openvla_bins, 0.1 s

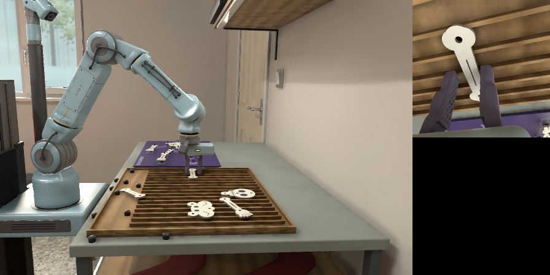R -55 105 1010, -2 98 17, -100 0 -8, 27. Base. Camera 1173, 2 -98 -18

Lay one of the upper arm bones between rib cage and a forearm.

128 128 128 128 128 128 96 128 128 128
